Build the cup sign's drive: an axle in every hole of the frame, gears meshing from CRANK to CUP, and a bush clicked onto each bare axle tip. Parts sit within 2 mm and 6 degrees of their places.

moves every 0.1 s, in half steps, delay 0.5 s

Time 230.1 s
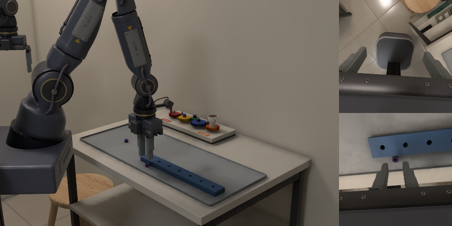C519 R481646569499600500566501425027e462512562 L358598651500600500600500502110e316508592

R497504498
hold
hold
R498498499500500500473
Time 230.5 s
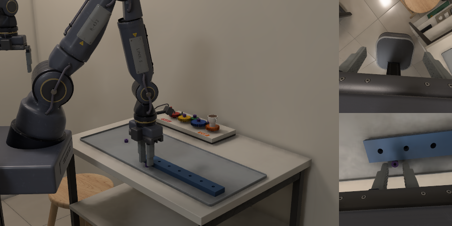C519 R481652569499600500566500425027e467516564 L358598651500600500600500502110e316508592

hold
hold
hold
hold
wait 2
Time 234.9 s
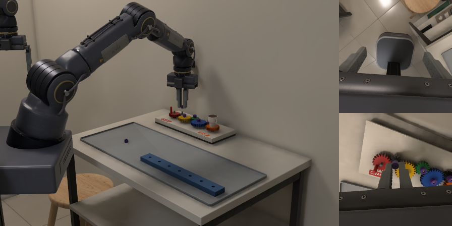C519 R511639665500600500592500460012e475546605 L358598651500600500600500502110e316508592

R500506497
hold
hold
hold
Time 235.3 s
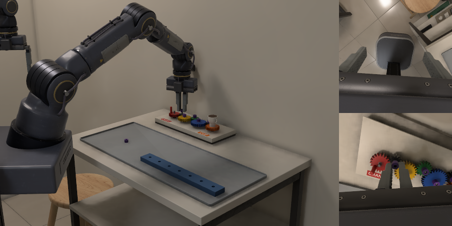C519 R511642665500600500592500460012e475547605 L358598651500600500600500502110e316508592

R498498499500500500515
hold
hold
hold
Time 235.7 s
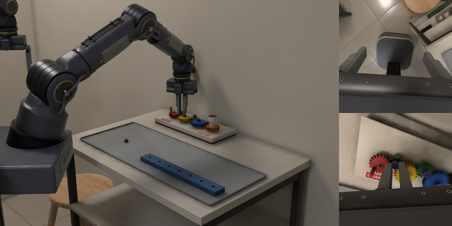C519 R511644665500600500592500460012e475548606 L358598651500600500600500502110e316508592

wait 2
R497488498
R497470498
R485458486500506500500
R461458465500518500500
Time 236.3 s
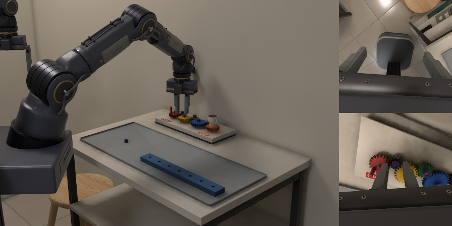C519 R511644665500600500592500460027e475548606 L358598651500600500600500502110e316508592

R439470442500526500500e479426456
R421482429500528500500e474424449
R415492421500528500500
R413496420500528500500
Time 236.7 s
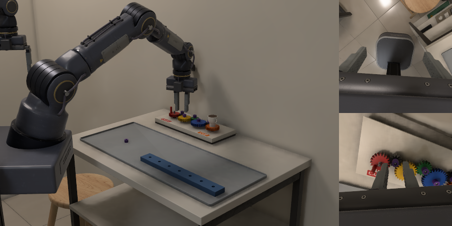C519 R511640665500600500592500460027e475547605 L358598651500600500600500502110e316508592

R411498418500528500500
R410498417499530502500
R413500420499528502500
R411502418499528502500
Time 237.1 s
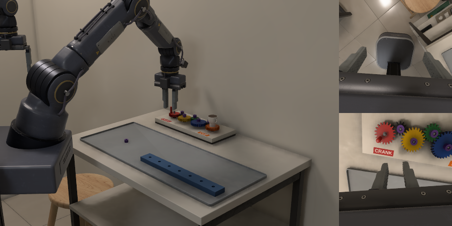C519 R498635653500600500583500444027e470532597 L358598650500600500600500502110e316508592

R418514423500528500500
R424530431500528500500
R444544449499526502500
R466548469499524502500
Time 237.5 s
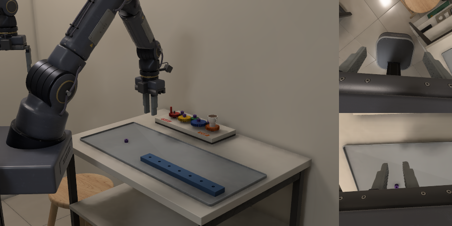C519 R480635636500600500569500428027e462519587 L358598651500600500600500502110e316508592

R485538486500518500500
R495518494
hold
R500498497
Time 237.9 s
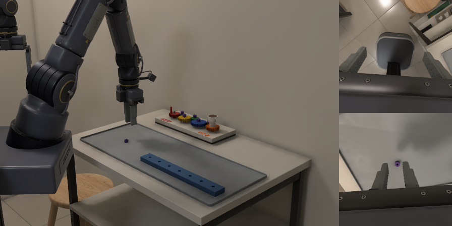C519 R464639622500600501553500415027e456513582 L357598650500600500600500502110e316508592

hold
hold
hold
R498500499
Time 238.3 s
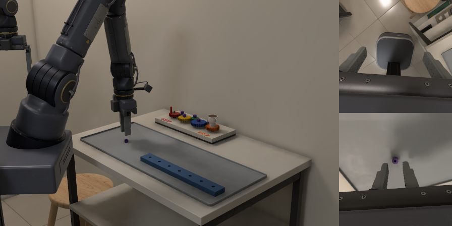C519 R461646619500600500544500410027e456515588 L358598651500600500600500502110e316508592

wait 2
R500498500
hold
R502498504
R522494527
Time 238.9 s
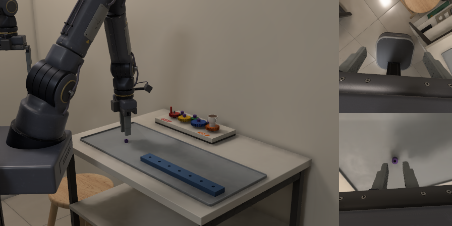C519 R461646619500600500544500410027e456515588 L358598651500600500600500502110e316508592

R543490552
R553496562
R548504555
R525506532500500500500
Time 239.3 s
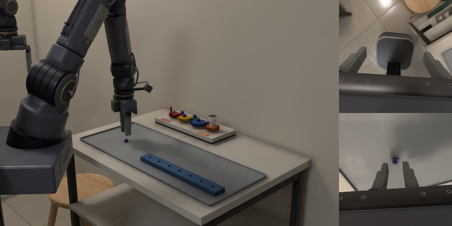C519 R461646619500600500544500410027e456516588 L358598651500600500600500502110e316508592

R507500511
hold
hold
hold
